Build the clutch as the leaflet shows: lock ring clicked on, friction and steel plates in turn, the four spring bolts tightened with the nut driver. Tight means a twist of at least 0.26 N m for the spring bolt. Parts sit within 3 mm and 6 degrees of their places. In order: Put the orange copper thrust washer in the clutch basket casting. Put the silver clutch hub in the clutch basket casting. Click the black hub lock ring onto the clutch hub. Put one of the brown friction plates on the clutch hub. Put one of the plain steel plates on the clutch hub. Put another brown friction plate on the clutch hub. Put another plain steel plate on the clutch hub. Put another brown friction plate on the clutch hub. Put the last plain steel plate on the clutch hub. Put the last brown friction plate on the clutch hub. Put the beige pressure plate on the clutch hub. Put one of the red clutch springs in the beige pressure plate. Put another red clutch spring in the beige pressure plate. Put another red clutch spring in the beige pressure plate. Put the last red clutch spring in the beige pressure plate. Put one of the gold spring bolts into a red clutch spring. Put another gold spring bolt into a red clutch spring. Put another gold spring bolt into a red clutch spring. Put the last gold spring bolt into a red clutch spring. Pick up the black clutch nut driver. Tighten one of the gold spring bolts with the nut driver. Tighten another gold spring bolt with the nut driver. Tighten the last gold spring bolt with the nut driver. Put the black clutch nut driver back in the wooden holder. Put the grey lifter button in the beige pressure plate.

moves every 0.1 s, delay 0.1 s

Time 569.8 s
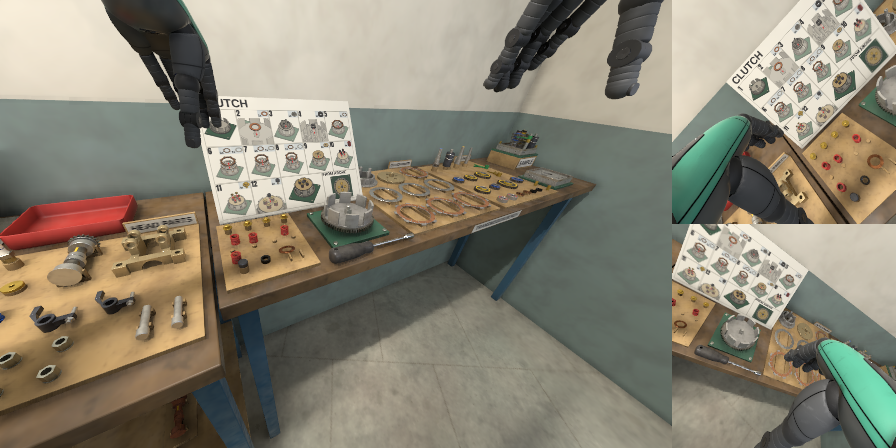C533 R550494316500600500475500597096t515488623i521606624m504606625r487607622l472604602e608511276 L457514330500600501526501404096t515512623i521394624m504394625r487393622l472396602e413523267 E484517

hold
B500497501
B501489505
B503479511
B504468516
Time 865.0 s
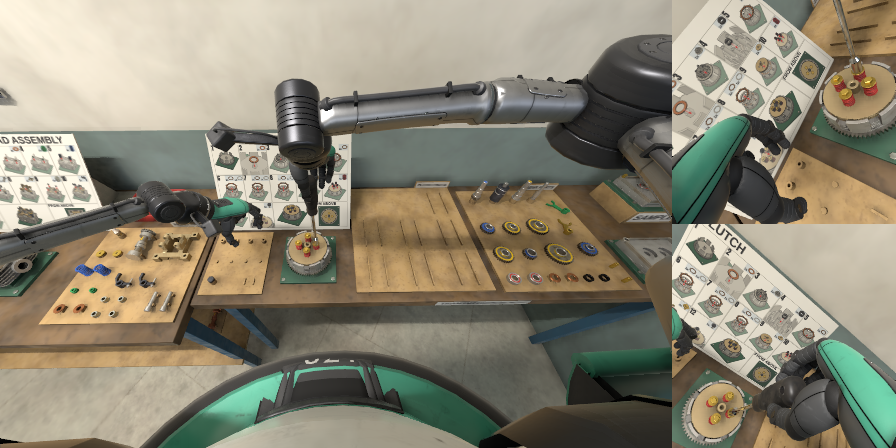C551 R483577337499600500507500600026t516528624i521568625m504569625r487563621l472565609e568522309 L439618341500600500445500417060t515491624i523416626m506416625r490459566l479461559e377546256 E497551

R500499501500552498500t502526490i499484495m501490497e449479499
R500500500501534499500i499483495
Rt502525491e487493498
hold
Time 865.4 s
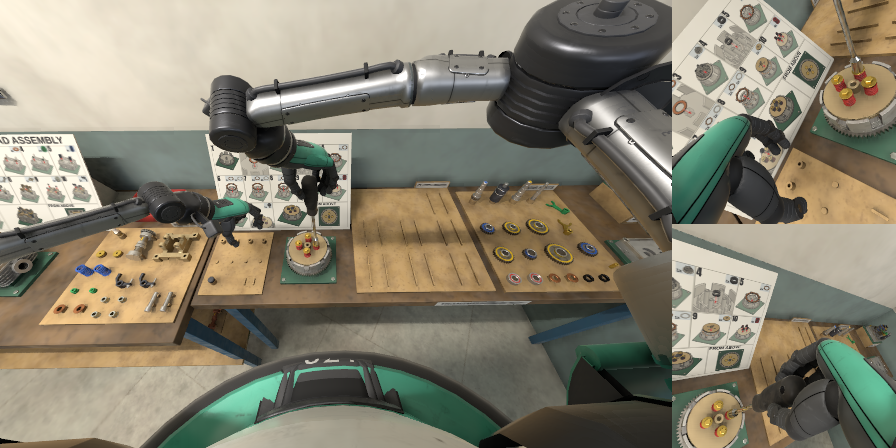C551 R484578337499600500569500572025t516529624i521568625m504570625r487563621l472565609e550518309 L439619341500600499444500417060t515491624i523416626m506416625r490459566l479461559e377545257 E497551

hold
Rt503524491i498485495m500490497
Rt503523492
Rt501512497i499492498m500495499
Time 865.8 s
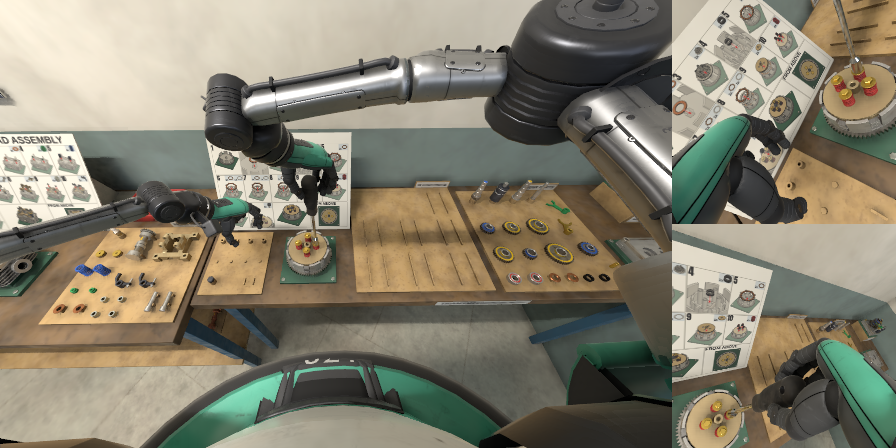C551 R483578337500600500570500571025t516528624i522568625m504570625r487563621l472565609e549517309 L439618341500600500445500417060t515491624i523416626m506416625r490459566l479461559e376545256 E497551

Rt500501500i501500500m501500500
Rt500499500i501501500m501501500r500501500l500501500
Rt500499500i501502500m500502500r500502500l500502500
Rt500499500i500502500m500502500r500503500l500503500
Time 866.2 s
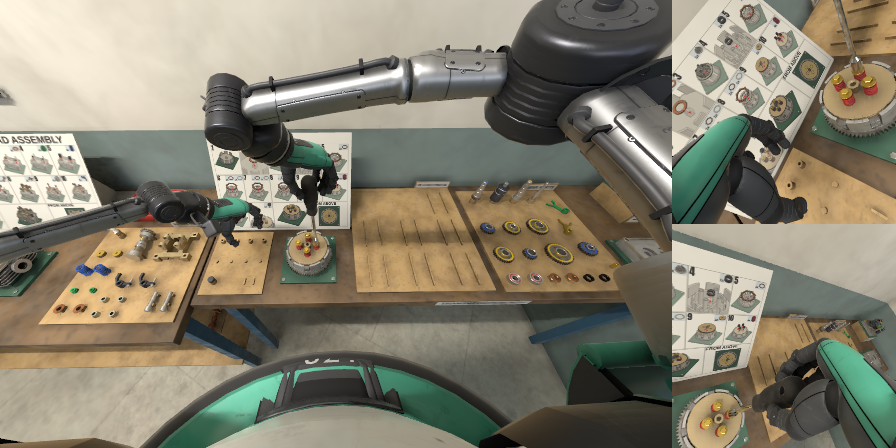C551 R483578337500600500570500571029t516526624i522569626m505571626r487564621l472566609e550517309 L439619341500600499445500417060t515491624i523416626m506416625r490459566l479461559e377545257 E497551

Rt500498500i500502500m500503500r500504500l500504500
Rt500497500i500502500
Rt500496500r500504500l500504500
Ri499500500m500499500r500505500l500505500
Ri499500500m500498500
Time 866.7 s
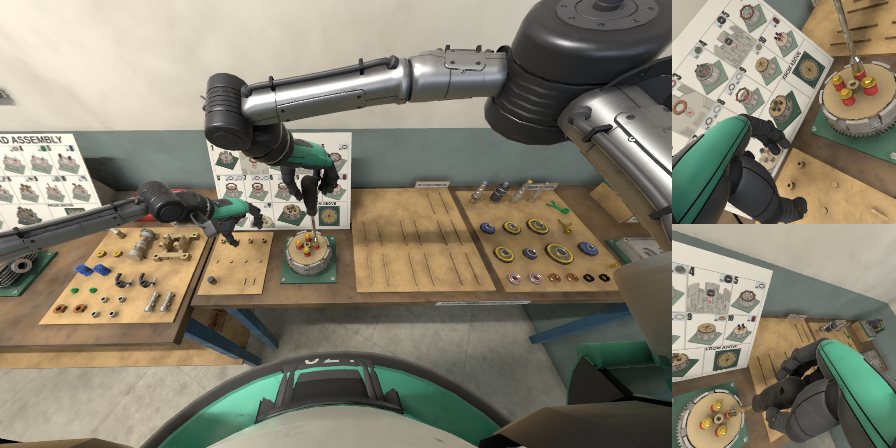C551 R483578337500600500570500571035t515523624i522572626m504574626r487568621l472570609e550517309 L439619341500600499445500417060t515491624i523416626m506416625r490459566l479461559e377545257 E497551

R501500500499489500500t500494500i499505500m500503500r500508500l500508500
R501500500499469500500
R502500500500454500500e539491497
R503500499500449500500
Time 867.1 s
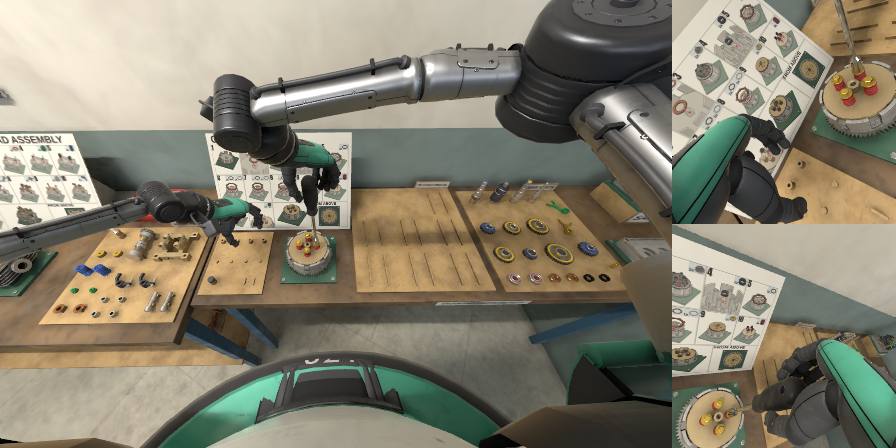C551 R484578337500600500554500584042t515518624i521575626m504576626r487576621l472578609e555516309 L439619341500600499445500417060t515491624i523416626m506416625r490459566l479461559e377545256 E497551

R503500498499449501500
R501500499499449501500e549502490
R501500499499448501500
R501500499499448501500
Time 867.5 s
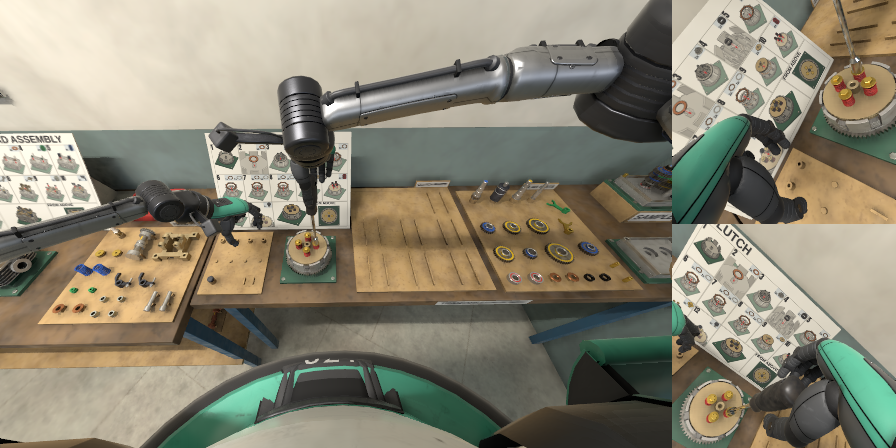C551 R484577337501600500473500596046t515517624i521577626m504577626r487578621l472580609e578515305 L439618341500600500445500417060t515491624i523416626m506416625r490459566l479461559e376545256 E497551

R501500500499450501500t500505501i500495500m500495500r500495500l500496500e530511490
R501499501500453501500t500509499i500495499m500497499l500495500
R500499501500460502500t500502500i500497500m500497500r500498500l500498500
R500500501500476502500t500505500i500495500m500494500r500495500l500495500
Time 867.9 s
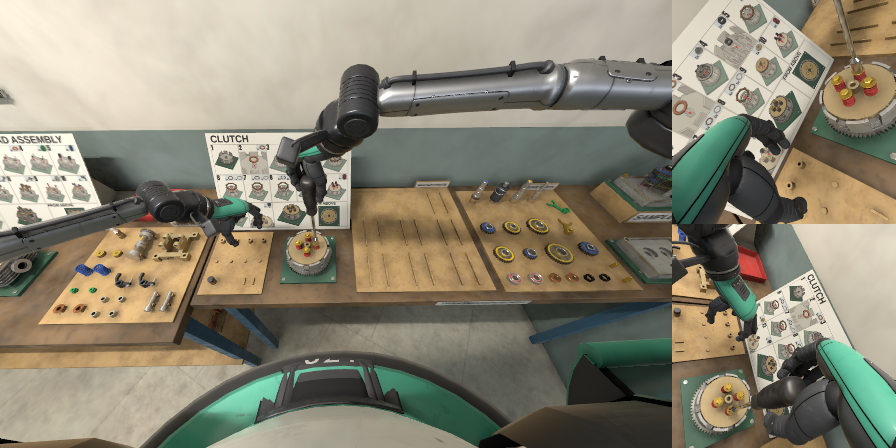C551 R485577337501600500417501556036t515522624i521573625m504574625r487574621l472576609e587520302 L439618341500600500445500417060t515491624i523416626m506416625r490459566l479461559e376545257 E497551

Rt500508500i500490500m500489500r500490500l500491500
Rt500510500i500489500m500488500r500488500l500488500
Rt500506499i500496499m500498499r500493500l500493500
Rt502520494i499492497m500497498
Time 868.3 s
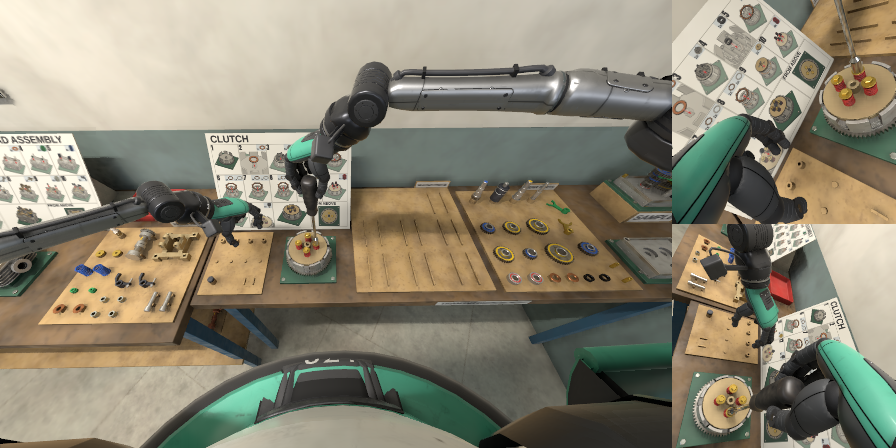C551 R485577337500600501410499544025t515525625i521565626m504566626r487564622l472566609e588521302 L439618341500600499445500417060t515491624i523416626m506416625r490459566l479461559e377545256 E497551

Rt503533487i499486495m500494496
Rt504534486i499483494m500491496
R500499500499504500500t503533486i499479493m500487495r500499500l500498500
R500500499499519499500r500498500e498498501
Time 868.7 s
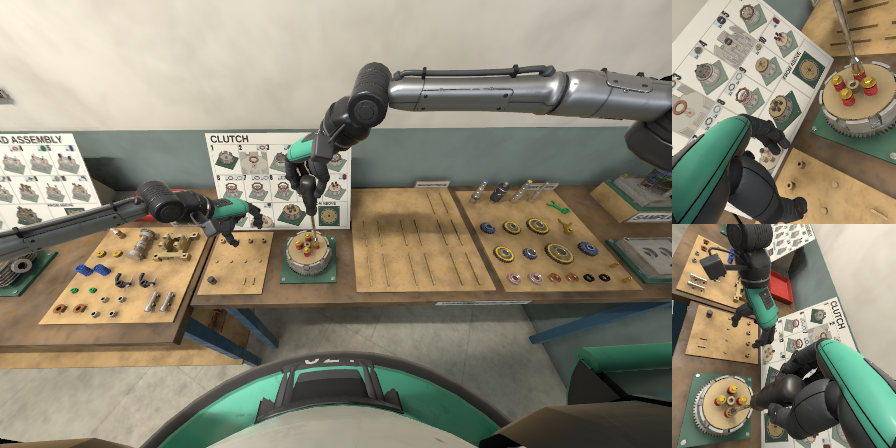C551 R485577337500600500410499544023t515530624i521567625m504568625r487563622l472565609e588522302 L439618341500600499445500417060t515491624i523416626m506416625r490459566l479461559e377545256 E497551

R500500499500534499500e494507504
R500500499501545499500
R500500500501552499500
R499500500501556499500
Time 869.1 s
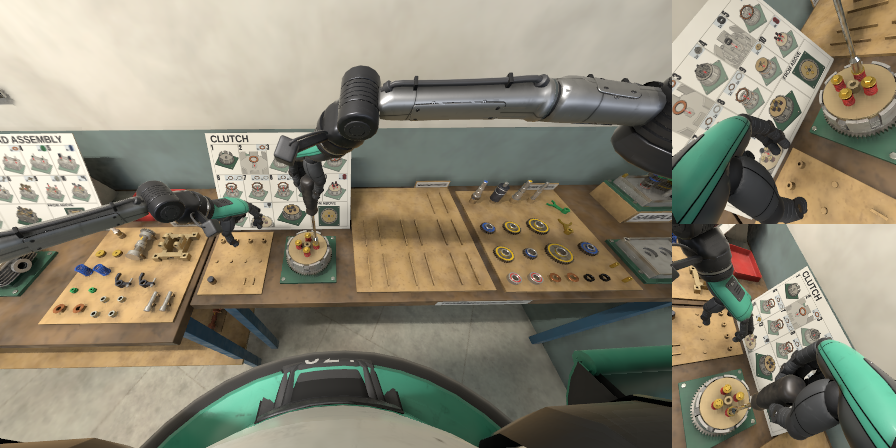C551 R485577337500600499437501577022t514530624i521567625m503567625r487561622l472563609e585523304 L439618341500600499445500417060t515491624i523416626m506416625r490459566l479461559e376545257 E497551

R499500500501557499500
R499499500501544499500
R499499499501522499500t507532486
hold
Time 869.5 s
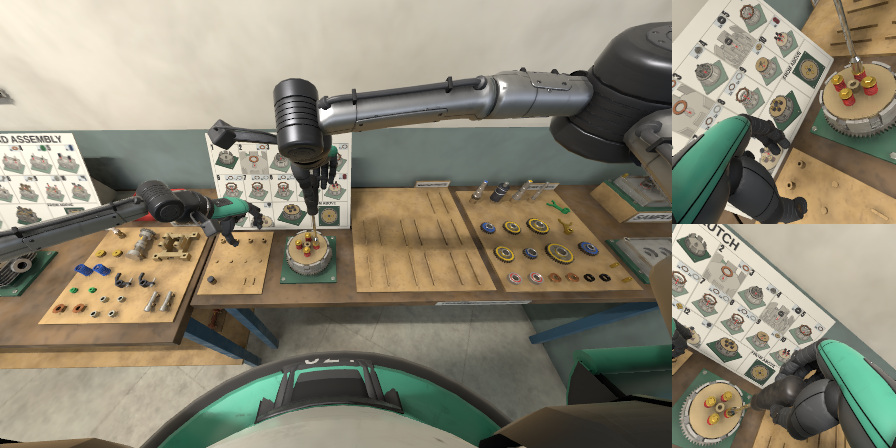C551 R484577337499600500506500600022t512530624i522566625m503568625r487561622l472563609e570522309 L439618341500600499445500417060t515491624i523416626m506416625r490459566l479461559e377545256 E497551

R502499499500501499500
hold
R500499500
R499499500500511500500
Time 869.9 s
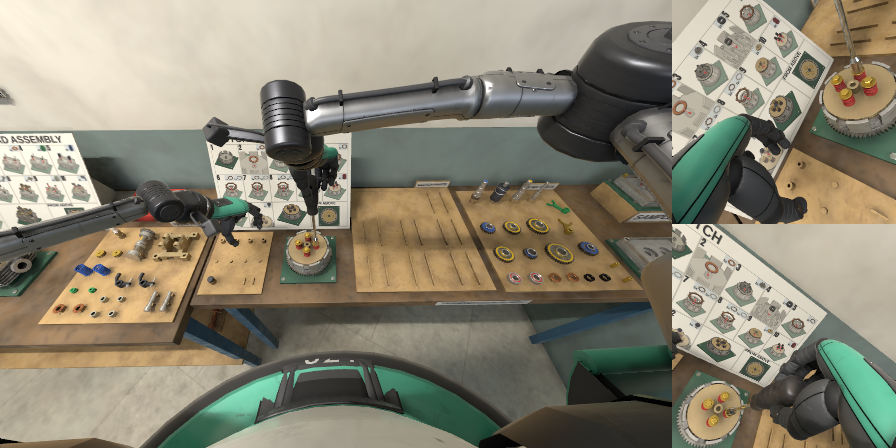C551 R484577337500600500512500599022t513530624i522566625m503567625r487561622l472563609e567522309 L439618341500600499445500417060t515491624i523416626m506416625r490459566l479461559e376545256 E497551

R499499500500529500500t509532486e472501504
R499499500500542499500e460494503
R499499500500547499500e454481499
R500499499501548499500e456474494
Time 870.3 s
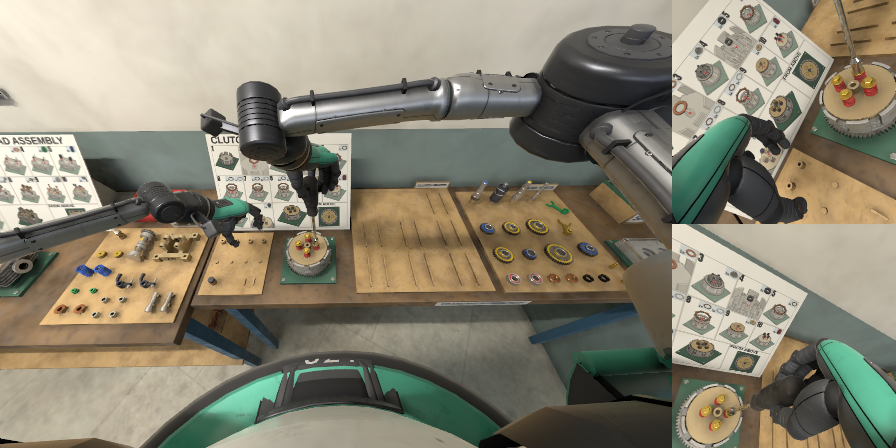C551 R484578337499600500546501589022t513530624i522566625m503567625r487561621l472563609e558522310 L439619341500600500445500417060t515491624i523416626m506416625r490459566l479461559e376545257 E497551

R500498500501548499500e458475491
R500498500500538500500
R500497500500519500500t513532486m501486495
hold
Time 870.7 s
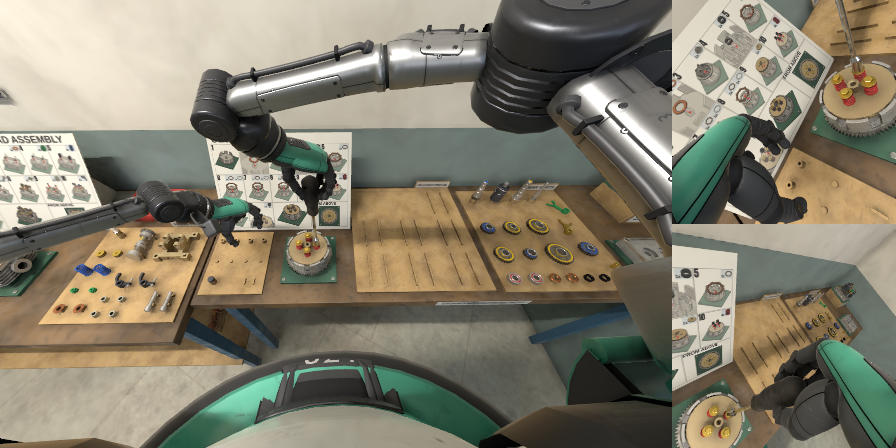C551 R484578337500600500591500541022t508530623i522565625m504568626r487561622l472563609e542514307 L439619341500600500445500417060t515491624i523416626m506416625r490459566l479461559e377545256 E497551

R501498499500501500500t516533486
hold
R499498499500510500500t517533486i497480493e495512502
R499498500500527500500e487514500
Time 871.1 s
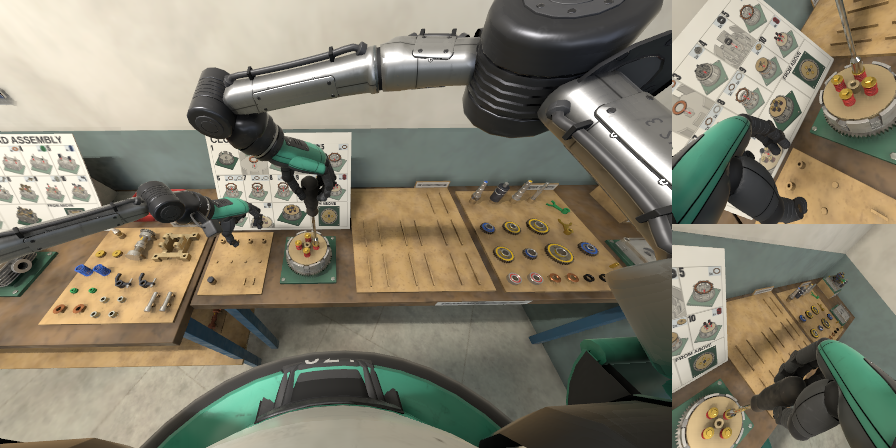C551 R484578337500600500592500540022t509530623i522565625m504568626r487561622l472563609e541514307 L439619341500600499445500417060t515491624i523416626m506416625r490459566l479461559e376545256 E497551

R500498500500530500500t518533485i498479492e484504497
R500498500500517500500
Rt519533485
hold
